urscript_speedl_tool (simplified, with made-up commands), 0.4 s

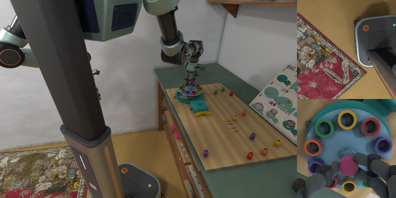R 260 492 947, 0 100 0, -71 0 -71, 16, tips 0 -16 145, 12 17 146, -12 16 146. L -374 498 864, 0 100 0, 75 0 -66, 126, tips 0 75 145, 12 -74 147, -12 -74 147. Base. Camera 608, -2 54 84, 100 4 0

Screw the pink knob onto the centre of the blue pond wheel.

right: speedl(in_tool([-0.001, 0.000, 0.031, 0.00, 0.00, 0.00]), a=5)
right: rq_move(254)
right: set_thumb([0.000, 0.000, 0.000])
right: set_index([0.000, 0.000, 0.000])
right: set_middle([0.000, 0.000, 0.000])
left: speedl(in_tool([0.000, 0.000, 0.000, 0.00, 0.00, 0.00]), a=5)
left: rq_move(0)
left: set_thumb([0.000, 0.000, 0.000])
left: set_index([0.000, 0.000, 0.000])
left: set_middle([0.000, 0.000, 0.000])
set_base([0.000, 0.000, 0.000])
